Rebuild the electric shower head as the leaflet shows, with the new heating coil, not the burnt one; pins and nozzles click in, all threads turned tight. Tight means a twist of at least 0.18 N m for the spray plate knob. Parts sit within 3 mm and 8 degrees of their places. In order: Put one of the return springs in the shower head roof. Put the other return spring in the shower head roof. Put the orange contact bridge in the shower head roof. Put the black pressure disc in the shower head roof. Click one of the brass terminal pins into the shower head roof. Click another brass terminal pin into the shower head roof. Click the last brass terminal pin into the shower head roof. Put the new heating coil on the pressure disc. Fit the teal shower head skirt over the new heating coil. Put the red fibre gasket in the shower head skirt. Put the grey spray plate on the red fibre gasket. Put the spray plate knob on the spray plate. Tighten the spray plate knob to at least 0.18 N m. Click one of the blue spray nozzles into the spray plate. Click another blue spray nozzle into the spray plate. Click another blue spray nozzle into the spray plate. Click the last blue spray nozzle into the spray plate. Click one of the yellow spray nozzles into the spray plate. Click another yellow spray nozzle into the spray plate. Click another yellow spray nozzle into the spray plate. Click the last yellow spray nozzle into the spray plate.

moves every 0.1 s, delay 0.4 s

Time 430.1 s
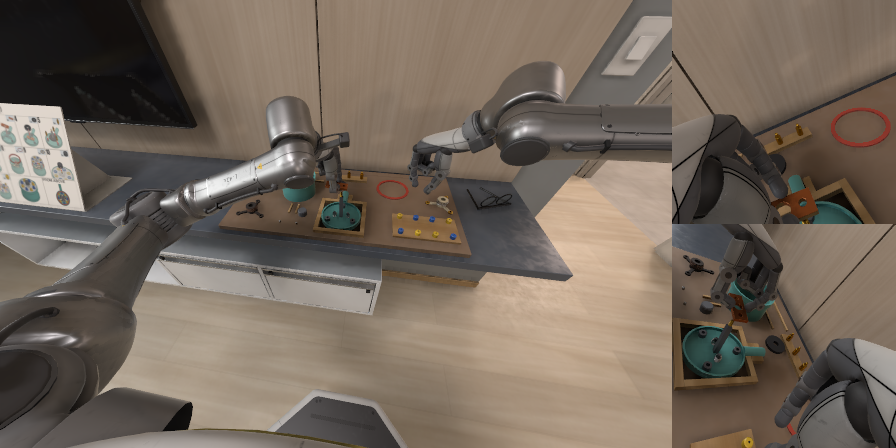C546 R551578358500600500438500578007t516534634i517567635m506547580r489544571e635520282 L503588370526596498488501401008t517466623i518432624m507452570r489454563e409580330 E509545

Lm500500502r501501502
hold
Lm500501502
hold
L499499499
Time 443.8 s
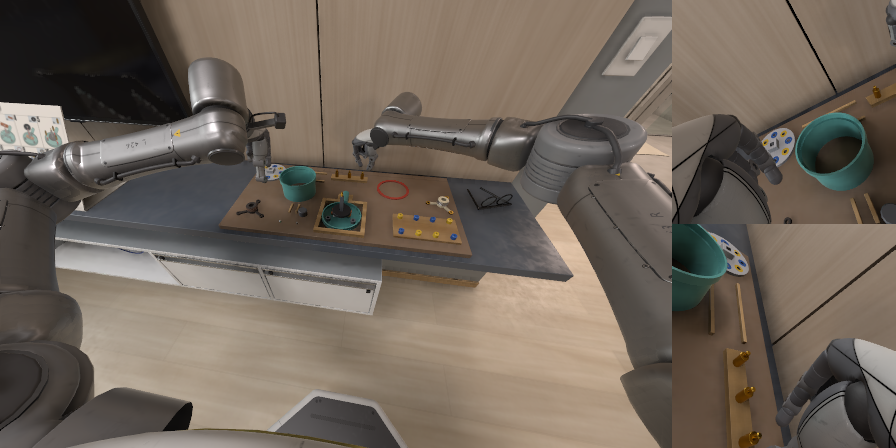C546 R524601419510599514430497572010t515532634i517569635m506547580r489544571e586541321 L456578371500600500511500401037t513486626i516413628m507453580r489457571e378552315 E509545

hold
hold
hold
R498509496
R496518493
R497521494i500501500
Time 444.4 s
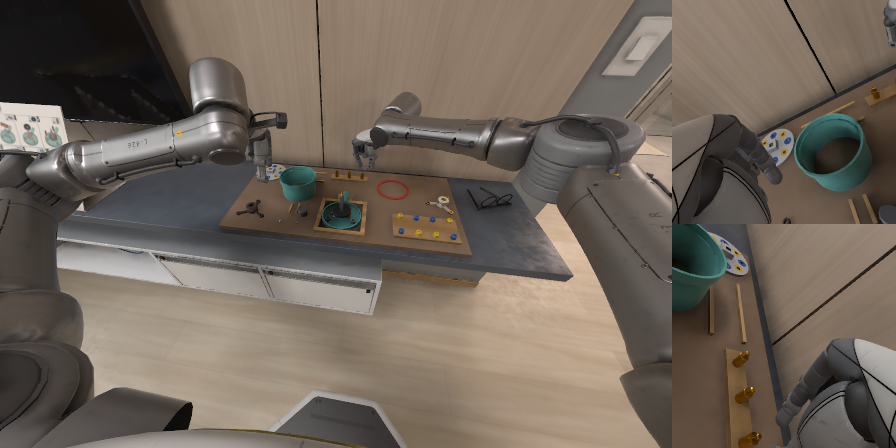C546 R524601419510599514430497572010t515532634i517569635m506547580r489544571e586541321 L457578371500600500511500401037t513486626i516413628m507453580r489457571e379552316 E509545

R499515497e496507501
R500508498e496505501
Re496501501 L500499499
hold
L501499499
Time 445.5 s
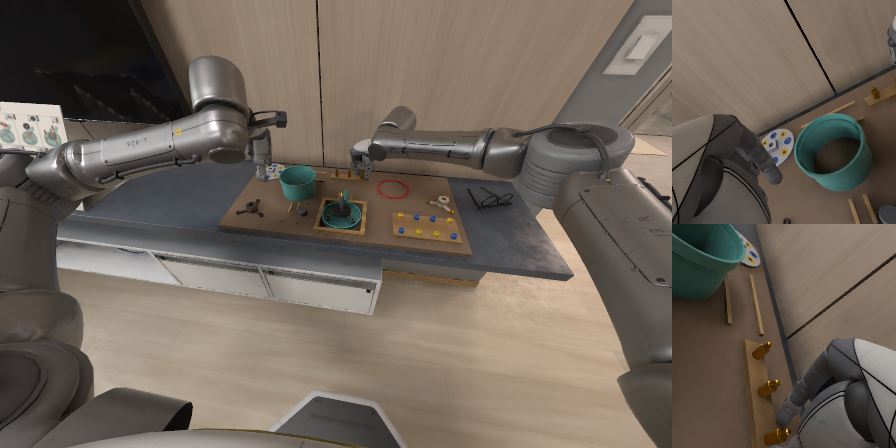C546 R522608417510598514430497572007t516534634i516568635m506547580r489544571e586543321 L457577371500600500511500401037t513486626i516413628m507453580r489457571e379552316 E509545

Rt500501500i500499500
Rt500505498i500495498m500500499r500500499
Rt501510496i501490496m501500496r500500497
Rt501512496i502488496
R501498498t501511496i502489496m500500497r500500497
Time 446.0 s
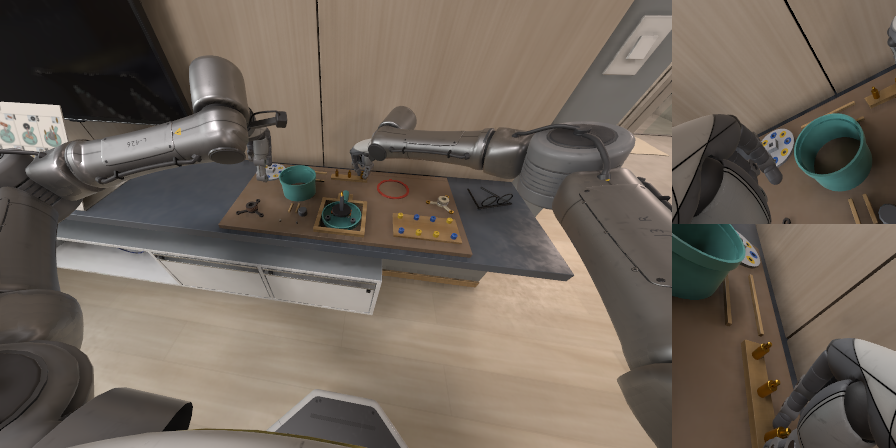C546 R522608417510598514430497572001t516538635i517563636m506547580r489544571e586543322 L457577371500600500511500401037t513486626i516413628m507453580r489457571e379552316 E509545

R501493498t501512496m500500497r500500497
R500488497t501511497m500500497r500500497
R496485488500498500500t501511497m500500497r500500497
R491485477500495500500t501511496m500500497r500501497
R484486464500490500500t501512496m500500497r500501497
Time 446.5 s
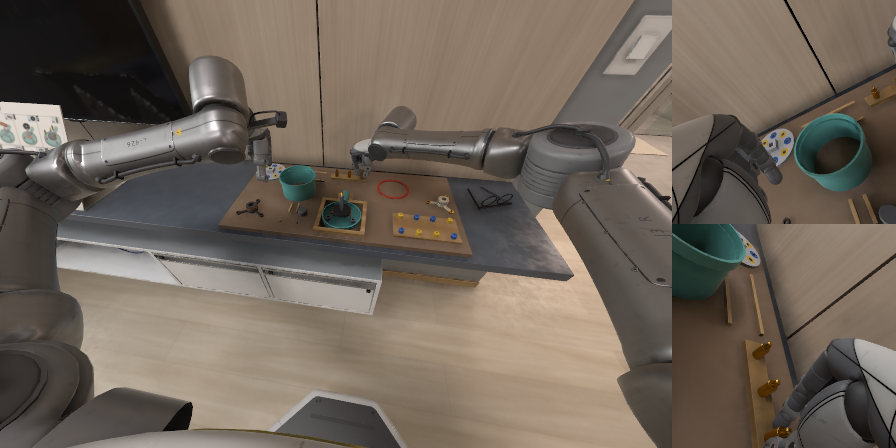C546 R523608417510599514430497572000t517539634i517562635m507547575r489544567e586543321 L457577371500600500511500401037t513486626i516413628m507453580r489457571e379552316 E509545

R481488455500487500500t501511496m500500497r500501497
R478490451499484500500t501511497m500500497
R478490451499483500500t501511497m500501497r500501498e514490493
R479492453499484501500t501511497e510491495
R481494456499486501500t501511496r500502499e508494496
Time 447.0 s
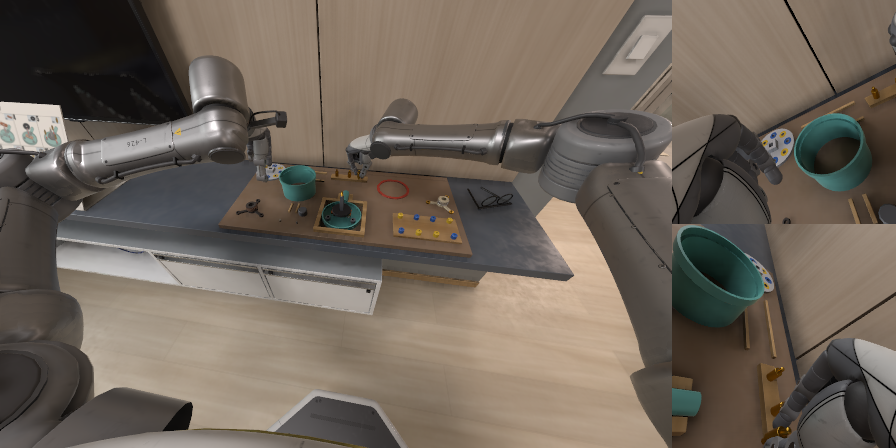C546 R518602407509598515424497565000t517539634i517562635m507547571r489545563e591539320 L457577371500600500511500401037t513486626i516413628m507453580r489457571e379552316 E509545

R486500466499490500500t501511496e506500497
R491505477499494500500t501511496e503504499
R496506488t501511497e501504500
R499502495t501511497
Rt501511497
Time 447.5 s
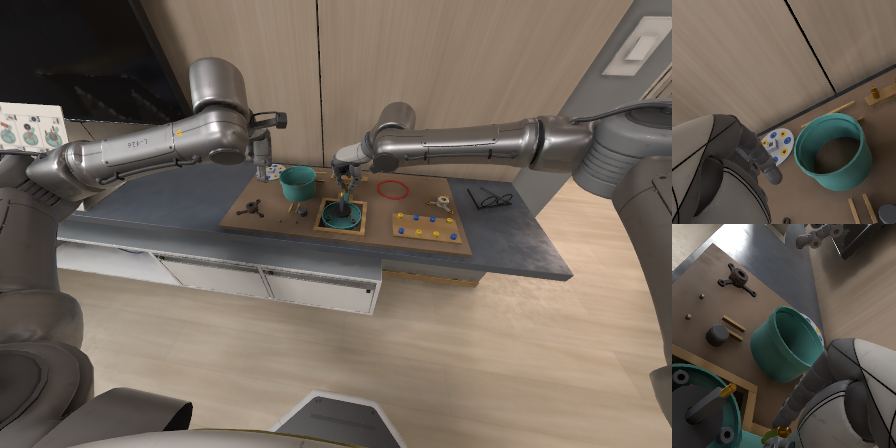C546 R507598384504598517410497543000t517539634i517562635m507548568r489547560e599535316 L457578371500600500511500401037t513486626i516413628m507453580r489457571e379552316 E509545

Rt501512496
R501500499t501511496
R501507499500500501500t501511496
R501514498t501511497
R501514498t501511497
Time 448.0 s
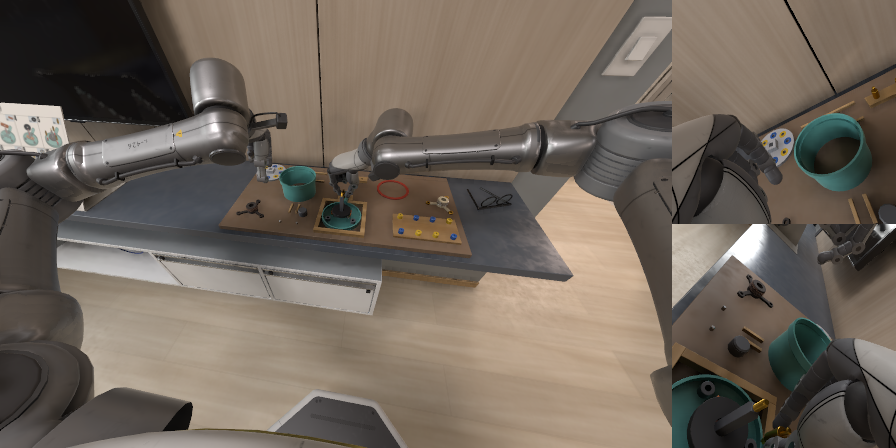C546 R505600380504599516408497540000t517539634i517562635m507548568r489547560e600535316 L457578371500600500511500401037t513486626i516413628m507453580r489457571e379552316 E509545

R501509499t501511497
Rt501511496
R501501498t501511496
Rt501511496
Rt501511497
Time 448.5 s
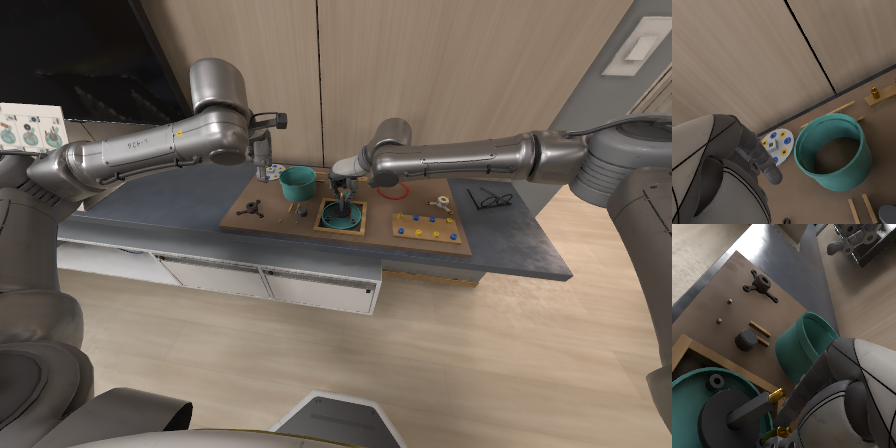C546 R505605380503599516408497540000t517539634i517562635m507548568r489547560e600538316 L457578371500600500511500401037t513486626i516413628m507453580r489457571e379552316 E509545

Rt501514496i502485495r500499501
R501501499499500501500t502525490i504475489m500500501
R501502499t504534484i507467483
R502505499499500501500t504534484i506467482
R502507499t504533484
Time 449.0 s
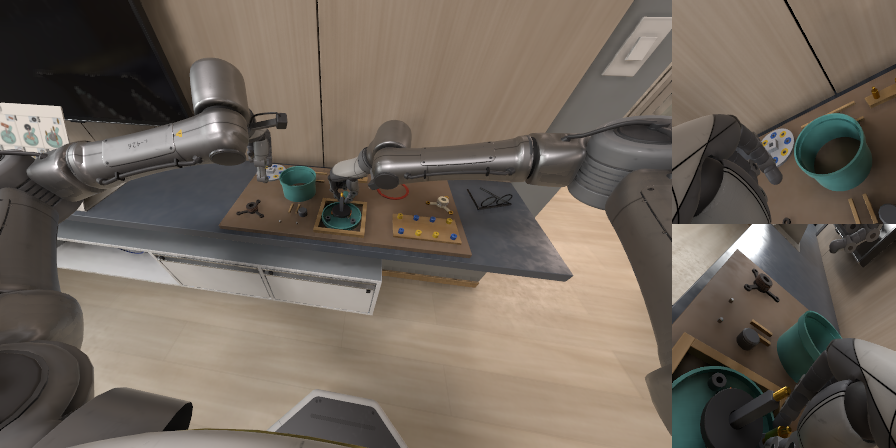C546 R505606380503599516408496540000t517539634i517562635m507548568r489547560e600539316 L457578372500600500511500401037t513486626i516413628m507453580r489457571e379552316 E509545

R502510499t504533484m500500499r500500499
R502512499t504533484
R502512499t504533484
Rt504533484
Rt504533484
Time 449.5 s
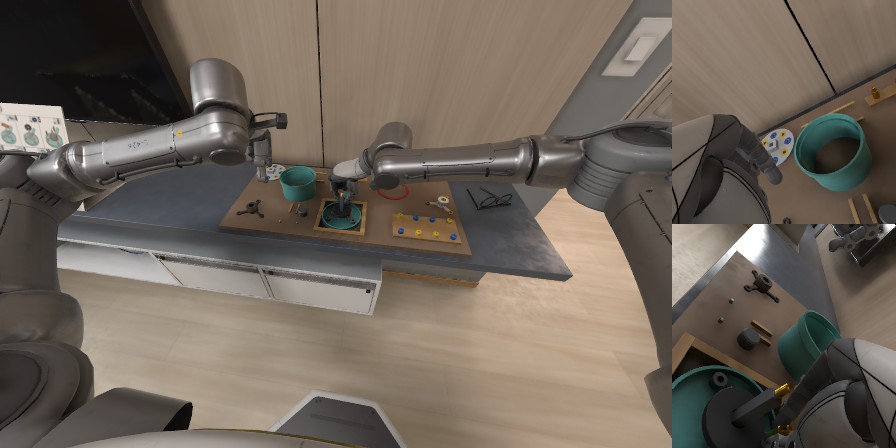C546 R506607380502599515408495539000t517540633i518561635m507548569r489546561e601540316 L457578372500600500511500401037t513486626i516413628m507453580r489457571e379553316 E509545

Rt504533484
Rt503526489i505474488 L499498500
R501503499t501509497i501491497 L490497501
R500499499t500499500i501500500 L479495503
R500498499i501500500 L471494504
Ri500501500 L469494503
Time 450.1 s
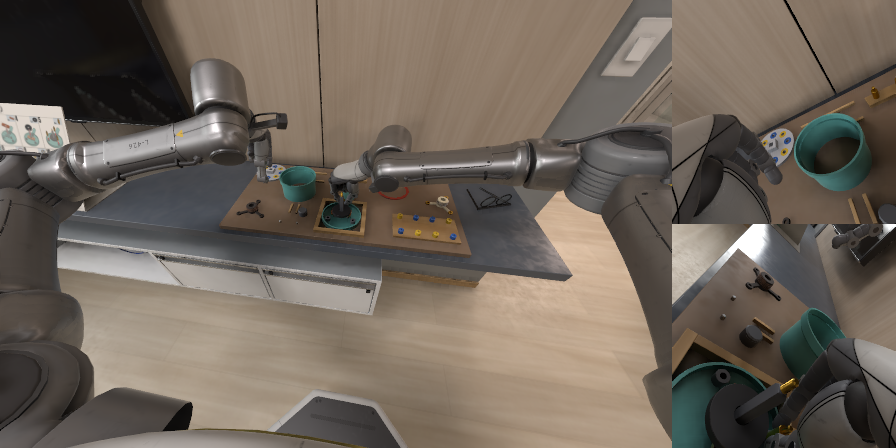C546 R506608380502599516408495539000t517540633i518561635m507548568r489546560e601542317 L457578372500600500511500401037t513486626i516413628m507453580r489457571e379553316 E509545

Rt500500499 L475499502
Rt500498499i500503499 L485505501
Rt499495500i499506500m500499503r500499503 L494505500
R501498500t499494501i499506500m500500505r500498506
R502491505500501500500t499496501m500497506r500498508 L500499499
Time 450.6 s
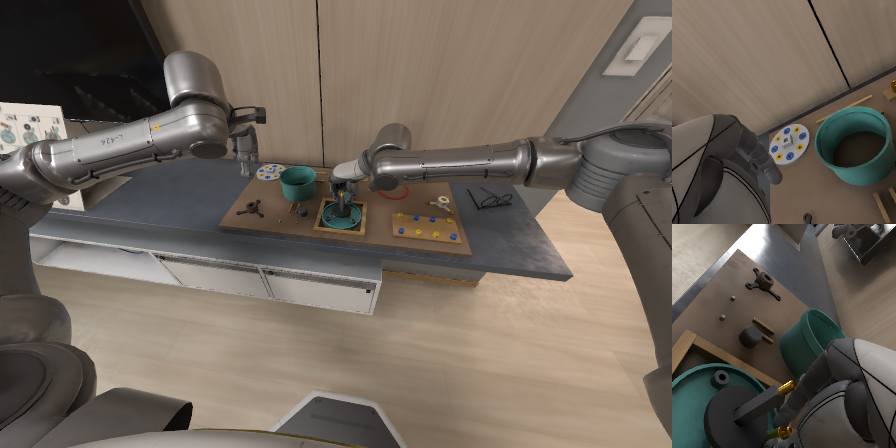C546 R506608380502599515408496540002t516537634i518563636m507548568r489546560e601541316 L446576373500600500511500401037t513486626i516413628m507453580r489457571e372550308 E509545

R503483514500503500500m500499507r500499506
R506482529500512499500m499501505r500499505e486490505
R509486543501523499500m499501504e479493508
R510491551501532499500r500500502 L501499499
R510492553501536499500m500500502
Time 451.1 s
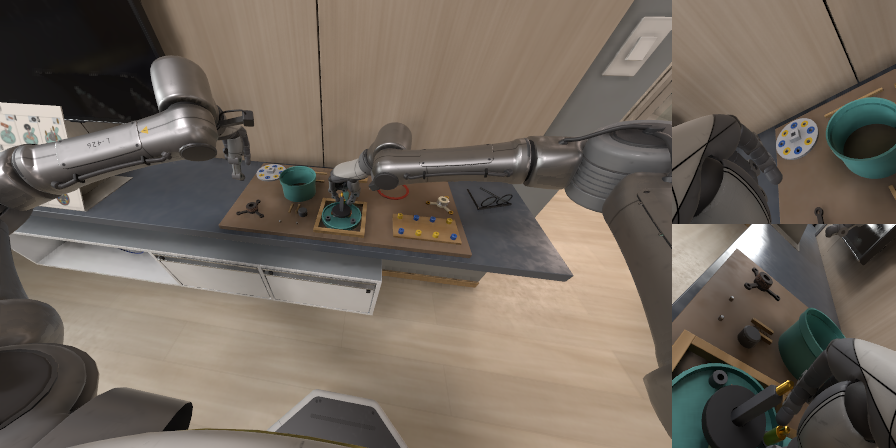C546 R506606382502599515409496541010t515531634i517570635m507546574r489544567e599539316 L442578374500600500511500401037t513486626i516413628m507453580r489457571e369550305 E509545

R510493553501536499500m500500502
R510494550502532499500
R508500539502524498500
R506505525502515499500
R503505512502507499500
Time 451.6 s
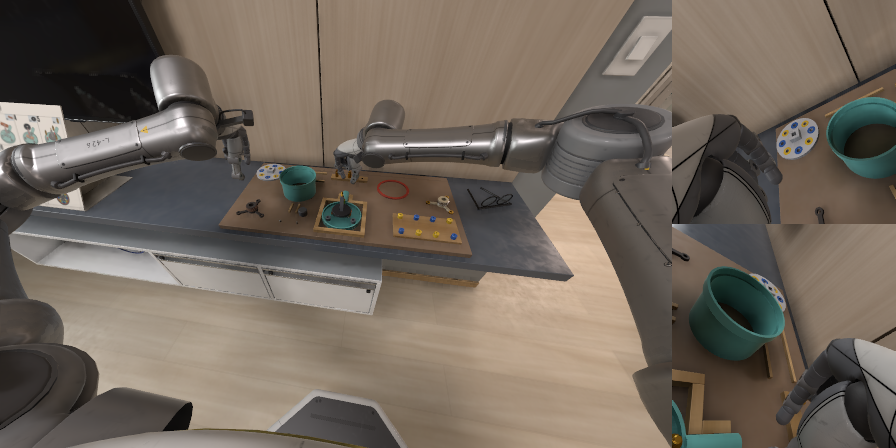C546 R510600402509599512432498573011t515531634i517570635m507547579r489543571e589537320 L442577374500600500511500401037t513486626i516413628m507453580r489457571e369550305 E509545

R502502503
hold
hold
R498510497e495505501
R495519496
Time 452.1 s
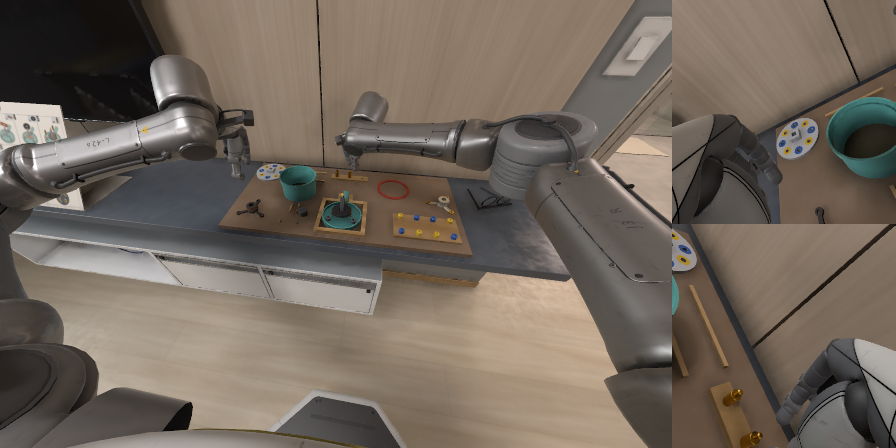C546 R513601420514599508463498593011t515531634i517570635m507547580r489543571e573541324 L442577374500600500511500401037t513486626i516413628m507453580r489457571e369550305 E509545

R496520497
R499514498
R500507498
hold
R501499499
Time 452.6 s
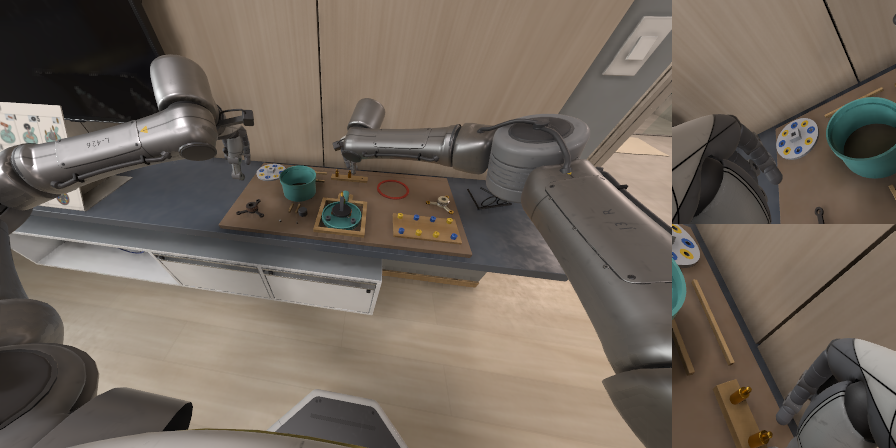C546 R512605419515599509463497593011t515531634i517570635m507547580r489543571e573543324 L442577374500600500511500401037t513486626i516413628m507453580r489457571e369550305 E509545

hold
Rt500501500i499499500
Rt501505500i500496500
hold
Rt501504500i501495500
Rt500504500i500495500
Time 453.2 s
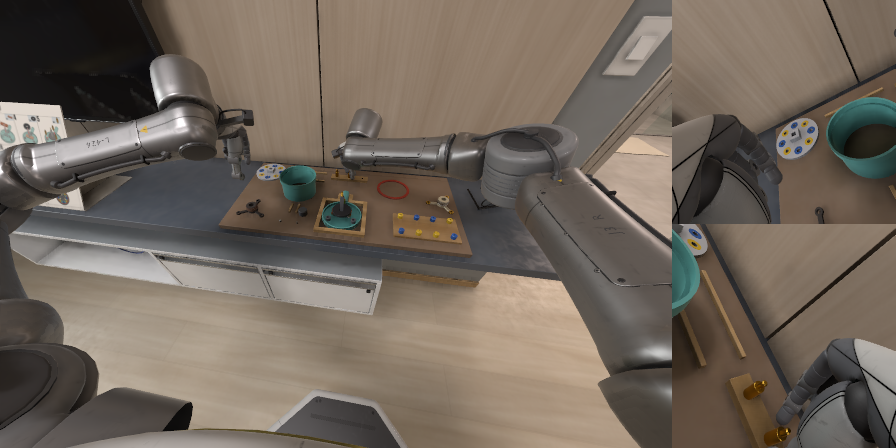C546 R512609419515599509463497593011t515531634i517570635m507547580r489543571e572546324 L442577374500600500511500401037t513486626i516413628m507453580r489457571e369550305 E509545

Ri500495500
Rt500504500i500495500
Rt500501499i500497499
Rt500506498i501494498m500500499r500500499
Rt501511496i502490496m500500496r500500497
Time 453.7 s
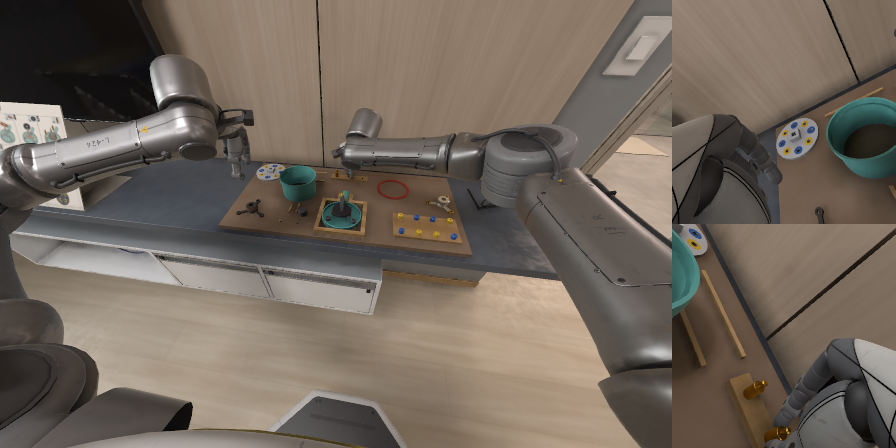C546 R512609419515599509463497593002t516537634i517564636m507547580r489543571e572546324 L442577374500600500511500401037t513486626i516413628m507453580r489457571e369550305 E509545

R501498498t501513496i502490496
R501493498t501512496i502489496m500500497r500500497
R500488497t501512496m500500497r500500497
R497485488t501512496m500500497r500500497
R493486477t501511497m500500497r500500497
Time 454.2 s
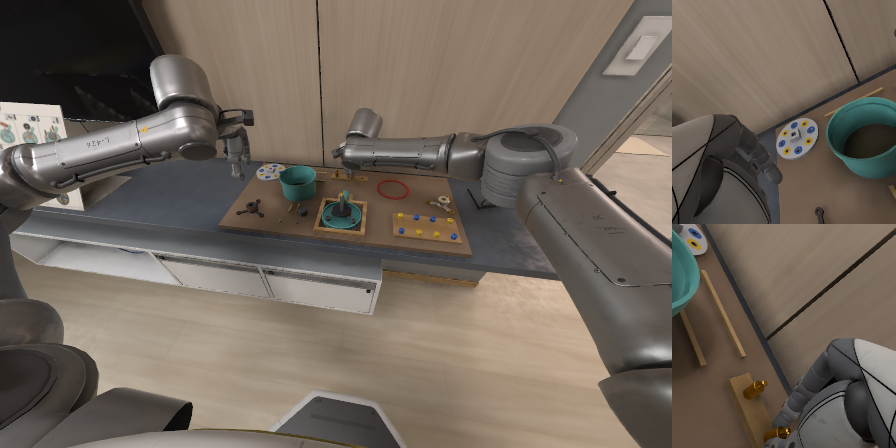C546 R512609419515599509463497593000t517538634i517562635m507547578r489544569e572546324 L442577374500600500511500401037t513486626i516413628m507453580r489457571e369550305 E509545

R488486465t501511497m500500497r500501497e514487497
R485488456e515485496
R484488451t501511496m500500497r500501497e514486496
R484490451e511488496
R483490451t501511496m500501497r500501498
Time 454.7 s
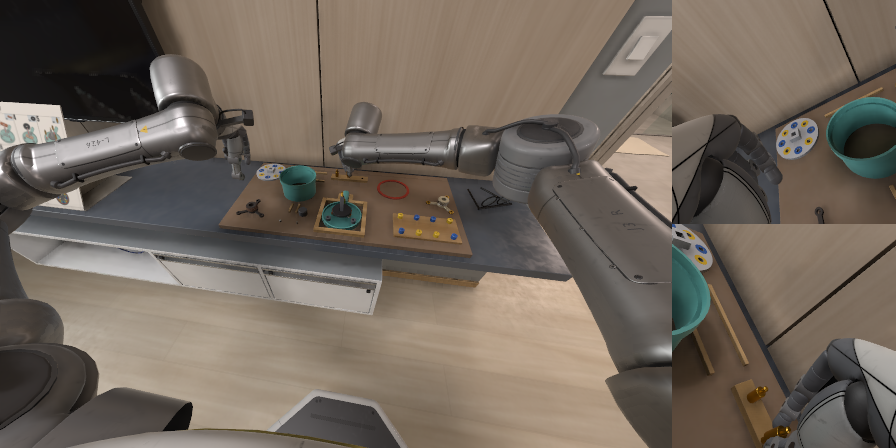C546 R510603413515598509463497593000t517539634i518562635m507547573r489544565e576542324 L442577374500600500511500401037t513486626i516413628m507453580r489457571e369550305 E509545

R484490451
R484491451
R484493451e499491499
R485496453e495492500
R487499458
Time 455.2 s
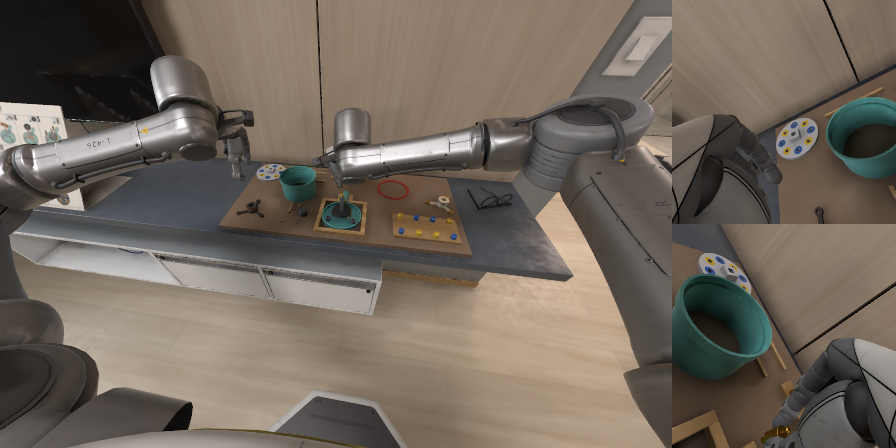C546 R500598387514598510463496593000t517539634i518562635m507548569r489545561e584534321 L442578374500600500511500401037t513486626i516413628m507453580r489457571e369550305 E509545

R494508473
R500515488
R503513497
hold
hold
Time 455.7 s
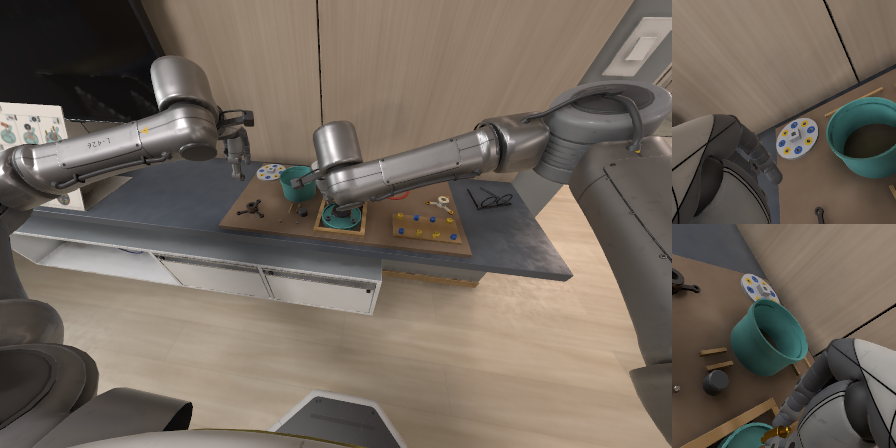C546 R494596367514598510463496593000t517539634i518562635m507548568r489546561e584531321 L442578374500600500511500401037t513486626i516413628m507453580r489457571e369550305 E509545

hold
R501506499
R502513500501500501500
R502514500
R501509499
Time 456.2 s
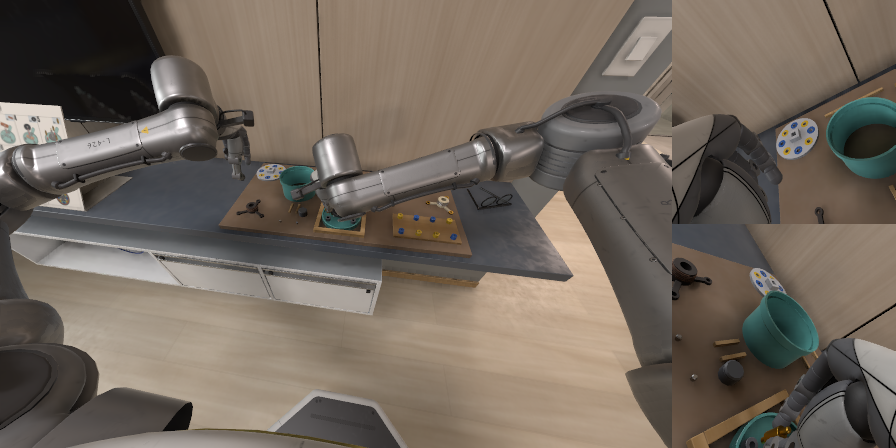C546 R494600366515598509463497593000t517539634i518562635m507548568r489546561e584534321 L442578374500600500511500401037t513486626i516413628m507453580r489457571e369550305 E509545

R500504498
hold
hold
hold
R501501499t503520493i503481492m500500501r500501501
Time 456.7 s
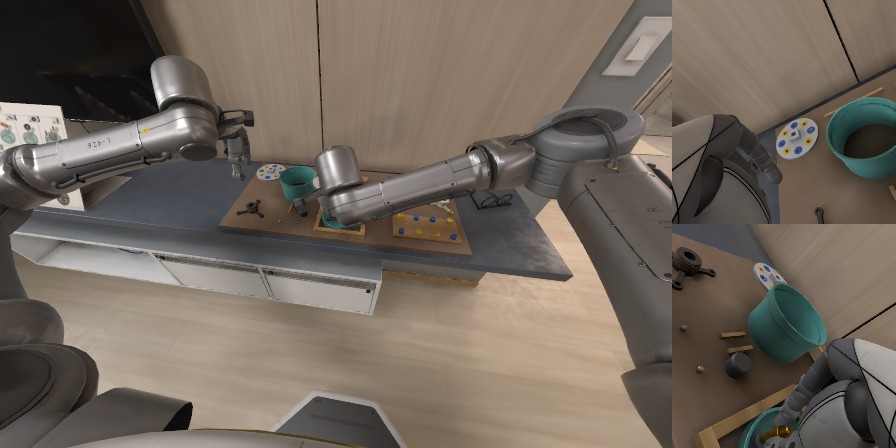C546 R494606366514599510463496593000t517539634i518562635m507548568r489546561e584539322 L442578374500600500511500401037t513486626i516413628m507453580r489457571e369550305 E509545

R501502499t504531486i505470485
R501504498500500501500t505534484i507467482r500501500
R501507498t504533484m500500499
R502510498t504532484
R502512498t504532484e497506501
R501511498t504532485
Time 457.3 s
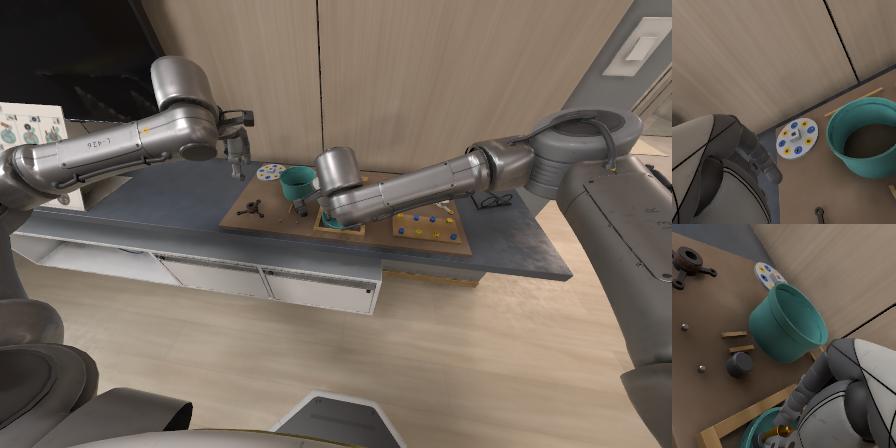C546 R494606366514599510463496593000t517540633i518562635m507548569r489546561e584539322 L442578374500600500511500401037t513486626i516413628m507453580r489457571e369550305 E509545

Rt504532484
Rt504532484r500500499 L501500500500500501500
Rt504532484
Rt504532484
R501506499t503525489i505474488
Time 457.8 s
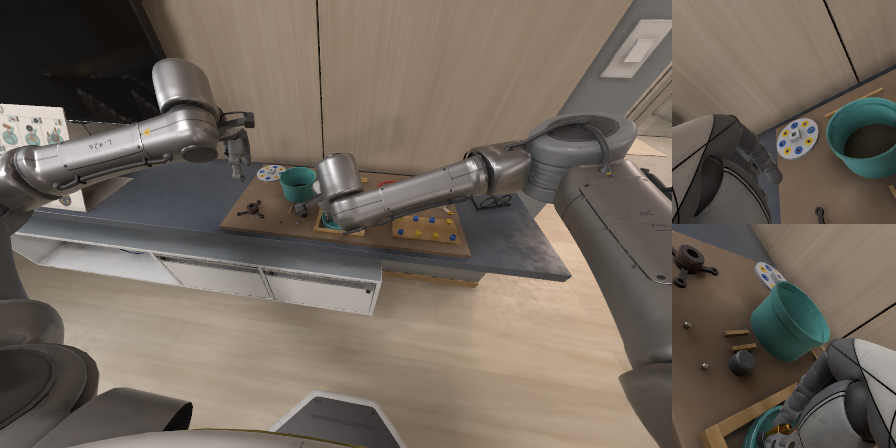C546 R494609366513599511463495593000t517541633i517562635m507548568r489547561e584541322 L442579374500600500511500401037t513486626i516413628m507453580r489457571e369551306 E509545

R501502499t501509497i502491497
R501498499t500499500i500501500
R500498499
R500498499
Rt500500499i499500500
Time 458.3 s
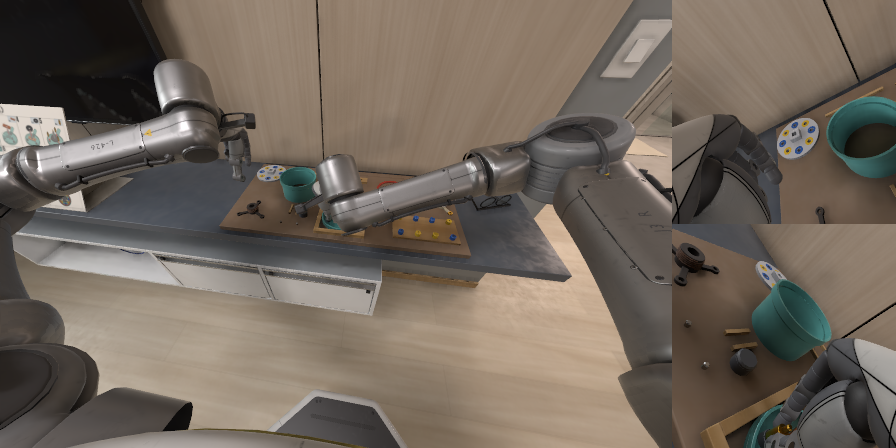C546 R494609366513599510463495593000t517540633i517562635m507548568r489547560e584541322 L442578374500600500511500401037t513486626i516413628m507453580r489457571e369551306 E509545

Rt500498500i500502500
R501499499t499494500i499506500m500500502r500499503
R501497499t499494501i499506500m500497505r500497506
R501488499i499503500m500499507r500497508
R501478502m500500504r500498507
R503475516500503500500m500500502r500500505
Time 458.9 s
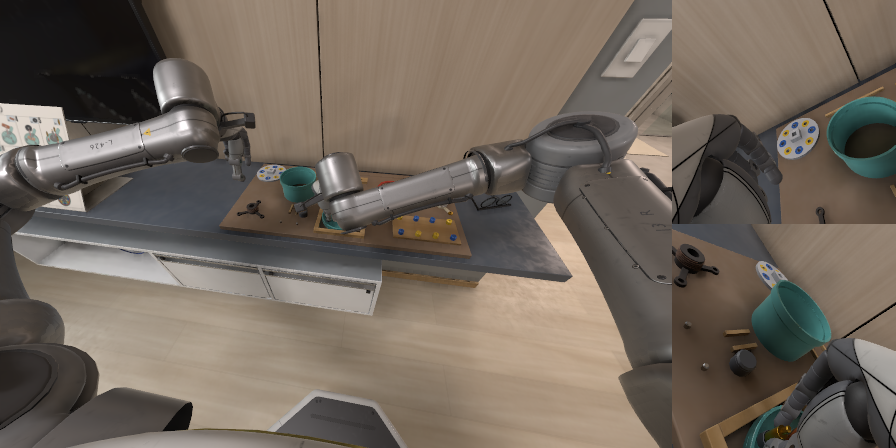C546 R494608366513599510463496593003t516537633i517565635m507548568r489547560e584540322 L442578374500600500511500401037t513486626i516413628m507453580r489457571e369550306 E509545

R506478532500506500500m500500502e491486500
R508485545500510500500
R508492550500513499500m500500502
R508496552500516499500m500500502
R508499552501517500500m500500502e467508507
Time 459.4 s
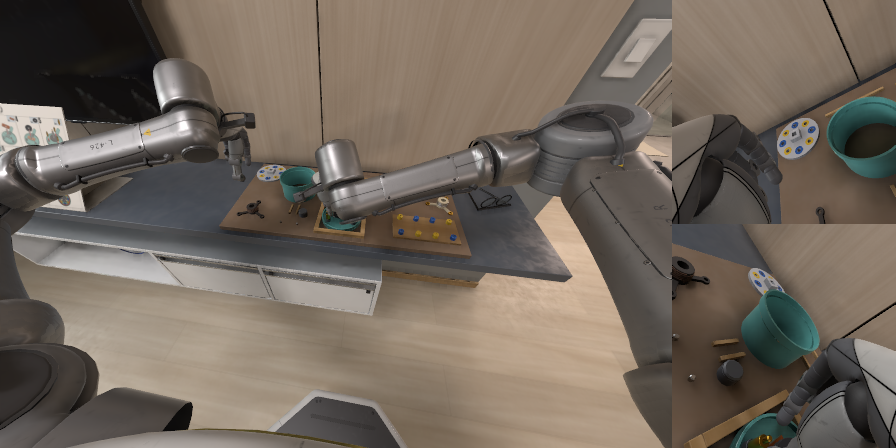C546 R495601370513599509465496594010t515531634i516570635m507546575r489543570e583535322 L442578374500600500511500401037t513486626i516413628m507453580r489457571e369551306 E509545

R508500552501517500500m500500502e463509506
R509501552501517500500m500500502e458512505
R508503551501516499500e451518503
R508504547501513499500m499501502e447520501
R506507535502509500500
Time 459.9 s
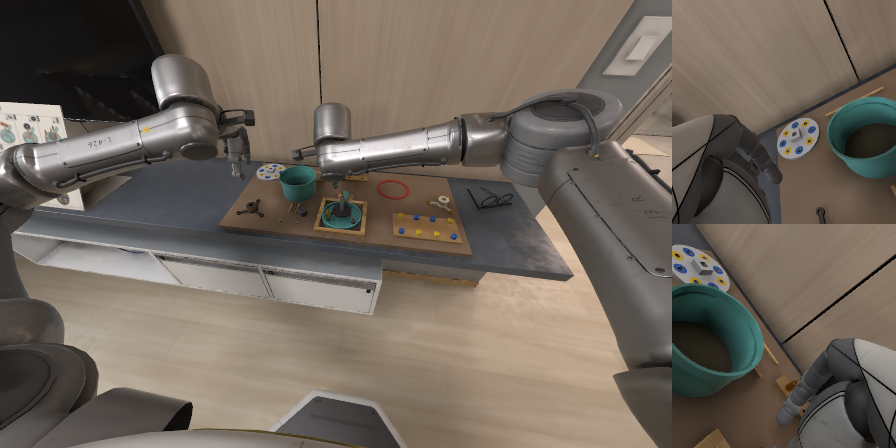C546 R498597393516599504487498599010t515531634i516570635m507546577r489544571e573534323 L442577374499600500511500401037t513486626i516413628m507453580r489457571e370550306 E509545

R504508522502505500500 L501499498
R503507510
hold
hold
hold
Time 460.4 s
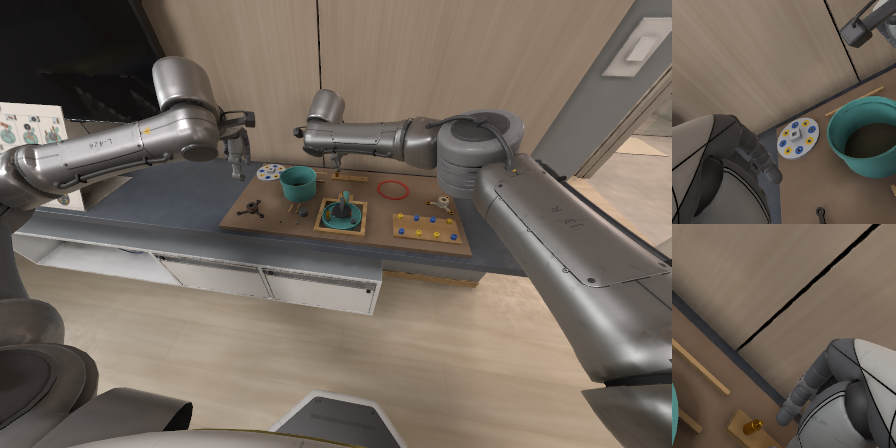C546 R502599418517599499511499599010t515531634i516570635m507547580r489544571e551542324 L442578374499600500511500401037t513486626i516413628m507453580r489457571e370550305 E509545

R498509499501501500500
R495519499
R495521498
R498515498
R501506498
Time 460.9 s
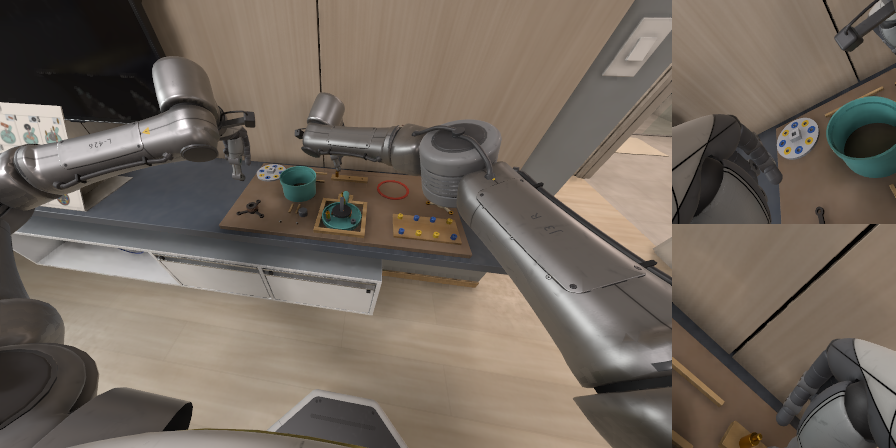C546 R502601421517599500513497599011t515531634i516570635m506547580r489544571e546545324 L442578374500600500511500401037t513486626i516413628m507453580r489457571e370550305 E509545

hold
R501499498
Ri501500500
hold
hold
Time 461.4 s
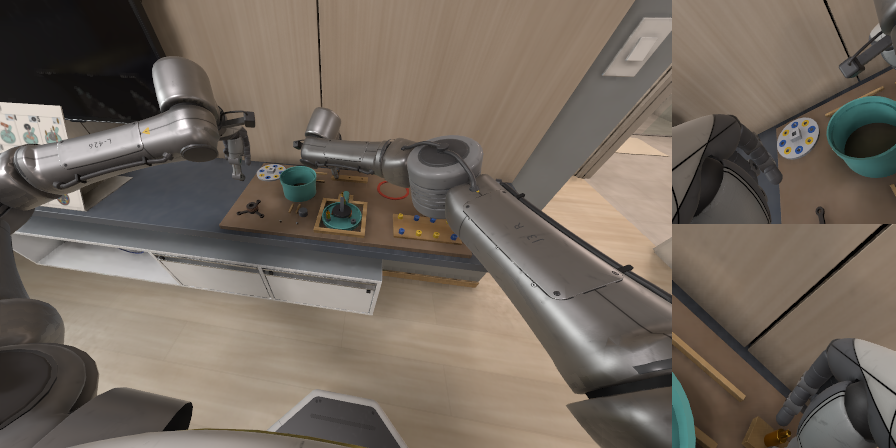C546 R500609421517599501514497599011t515531634i516570635m506547580r489544571e543550323 L442578374500600500511500401037t513486626i516413628m507453580r489457571e370550305 E509545

Ri499500500
R502499497
hold
hold
hold
R501498498t500501500i500498500
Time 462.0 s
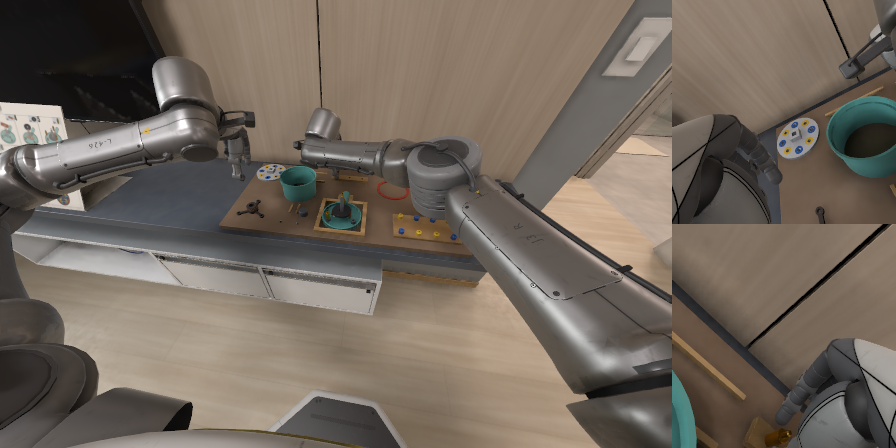C546 R500609421517599501514497599011t515531634i517570636m506547580r489544571e543550323 L442578374500600500511500401037t513486626i516413628m507453580r489457571e370550305 E509545

Rt501504500i501495500
Ri501495500
Rt500504500i500494500
Rt501504500i500495500
Ri500494500
Rt500499500i500497500
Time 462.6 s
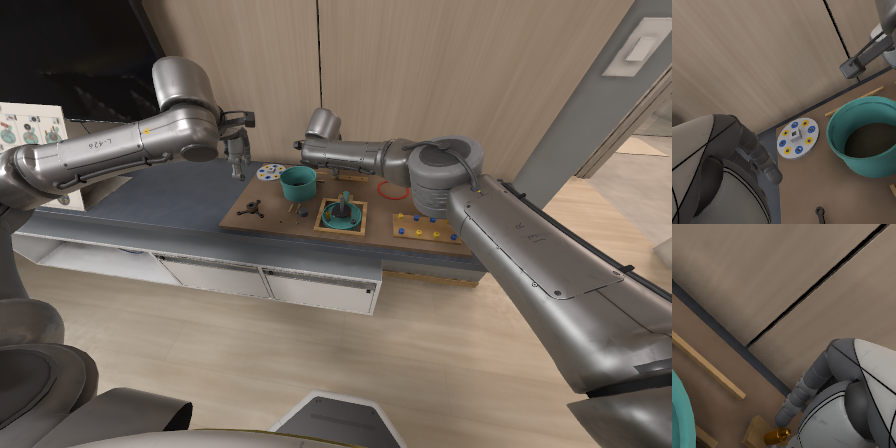C546 R501609421517599501514497599006t516534634i517566636m506547580r489544571e544550324 L442578374500600500511500401037t513486626i516413628m507453580r489457571e370550305 E509545

Rt500504499i501495498m500500499
Rt501509497i502491496m500500497r500500497
Rt501513496i502489495m500500496
R501498498t501512496r500500497
R501493498t501512496i502489496m501500497r500500497
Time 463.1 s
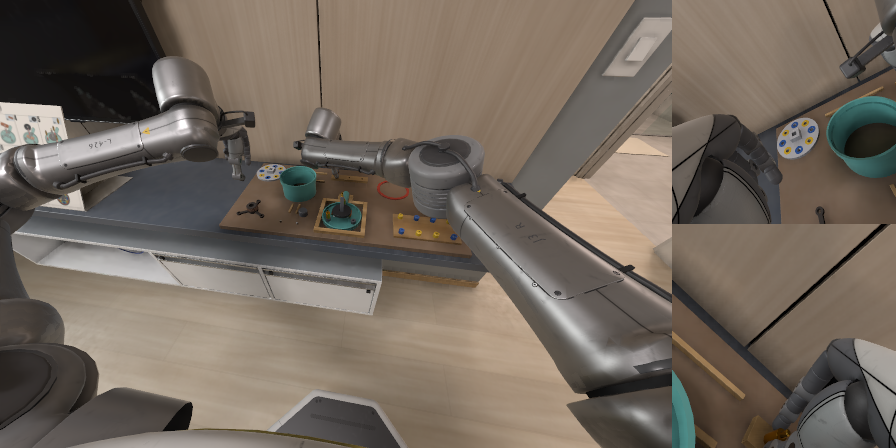C546 R501609421517599501514497599002t516536634i517562636m506547580r489544571e544550324 L442578374500600500511500401037t513486626i516413628m507453580r489457571e370550305 E509545

R501487496t501511497m501500497r500500497
R503478490500502500500t501511497m500500497r500500497
R505473481500504500500t501511497m500500497r500501497e518477502
R509474466500507500500
R513479451500510500500t501511496m500500497r500501497
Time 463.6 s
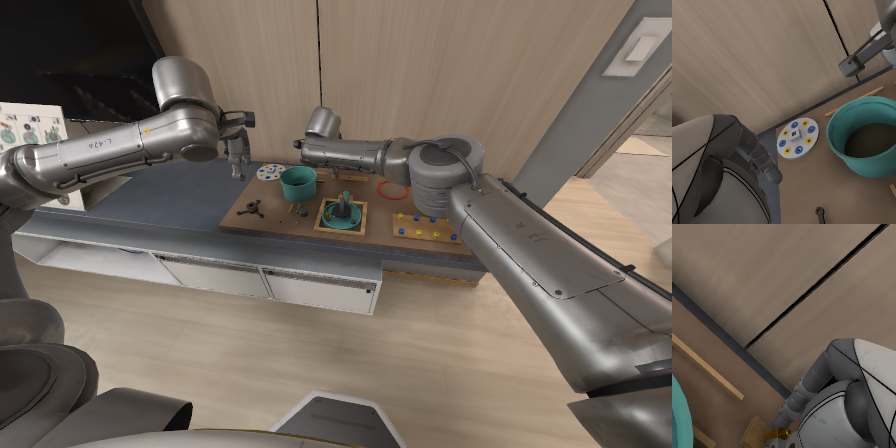C546 R501607421517599501514497599000t516538634i518561635m507547575r489544566e544549324 L442578374500600500511500401037t513486626i516413628m507453580r489457571e370550305 E509545

R515483444499513500500
R514486442499515500500t501511496m500500497r500501498e529482497
R513488442498515500500e523482496
R514489442498515500500t501511497m500501498r499501499
R514490442498515500500e517487496
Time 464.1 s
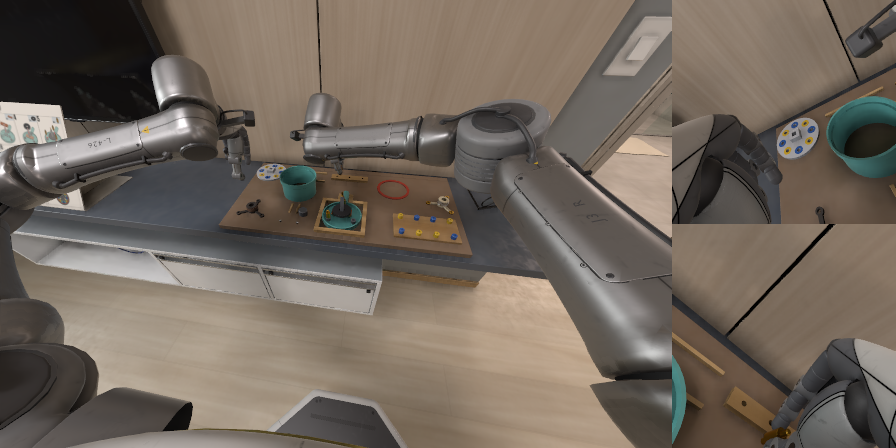C546 R504596405517599500525495597000t517538634i518561635m507547571r489545562e558538325 L442577374500600500511500401037t513486626i516413628m507453580r489457571e370550305 E509545

R513494443498515499500e510477494
R510503448498513499500e501470493
R507514457498511499500e496481496
R502521476498508499500e492499501
R499523493498505500500
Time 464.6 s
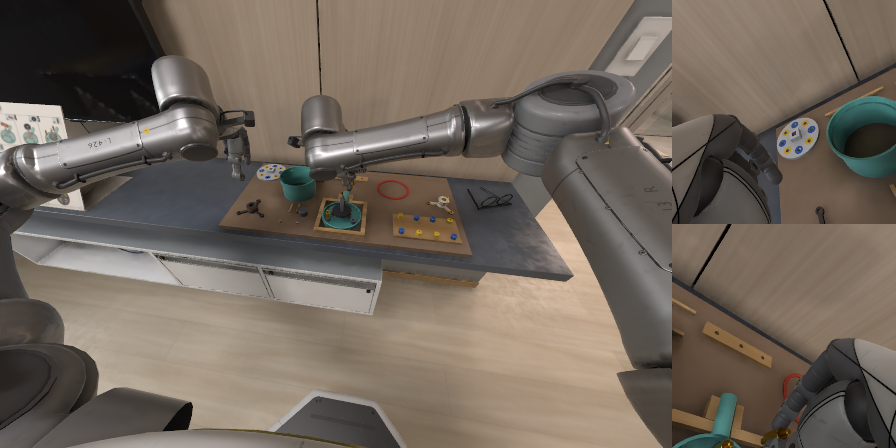C546 R511591377515599496549496587001t516538634i518561635m507548568r488546560e573529323 L442578374500600500511500401037t513486626i516413628m507453580r489457571e369550305 E509545

R498516500499503500500
hold
hold
hold
hold
